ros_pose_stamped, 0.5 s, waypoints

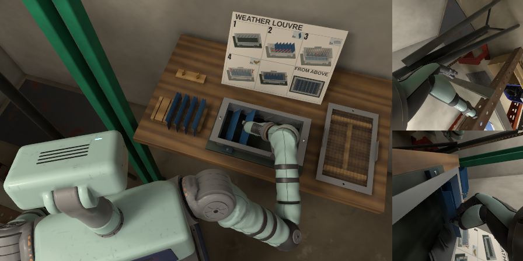R 297 -480 943, 52 -25 -81, 55 83 10, 0, tips 13 34 104, 18 42 105, 4 44 104. L 342 206 738, -46 74 -49, -87 -27 40, 81, tips 13 10 103, 18 -89 104, 3 -90 105. Base. Camera -167 -179 1968, 44 -9 -89, -28 -96 -5
right_pose: {position: {x: 0.2973, y: -0.4804, z: 0.9433}, orientation: {x: 0.290, y: 0.907, z: -0.040, w: 0.302}}
right_gripper: {position: 0.0000}
right_thumb: {thumb_x: 0.0130, thumb_y: 0.0344, thumb_z: 0.1039}
right_index: {index_x: 0.0180, index_y: 0.0424, index_z: 0.1052}
right_middle: {middle_x: 0.0041, middle_y: 0.0438, middle_z: 0.1042}
left_pose: {position: {x: 0.3420, y: 0.2061, z: 0.7382}, orientation: {x: -0.631, y: 0.588, z: 0.487, w: 0.134}}
left_gripper: {position: 0.0806}
left_thumb: {thumb_x: 0.0127, thumb_y: 0.0103, thumb_z: 0.1033}
left_index: {index_x: 0.0178, index_y: -0.0890, index_z: 0.1043}
left_middle: {middle_x: 0.0034, middle_y: -0.0895, middle_z: 0.1052}
base: {forward: 0.0000, left: 0.0000, turn_left: 0.000}

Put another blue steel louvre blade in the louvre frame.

right_pose: {position: {x: 0.3055, y: -0.4696, z: 0.9242}, orientation: {x: 0.290, y: 0.908, z: -0.040, w: 0.301}}
right_gripper: {position: 0.0003}
right_thumb: {thumb_x: 0.0183, thumb_y: 0.0631, thumb_z: 0.0879}
right_index: {index_x: 0.0154, index_y: 0.0223, index_z: 0.0941}
right_middle: {middle_x: 0.0039, middle_y: 0.0362, middle_z: 0.0992}
left_pose: {position: {x: 0.3419, y: 0.2061, z: 0.7383}, orientation: {x: -0.631, y: 0.588, z: 0.487, w: 0.134}}
left_thumb: {thumb_x: 0.0127, thumb_y: 0.0102, thumb_z: 0.1033}
left_middle: {middle_x: 0.0034, middle_y: -0.0894, middle_z: 0.1053}
base: {forward: 0.0001, left: 0.0001, turn_left: 0.000}
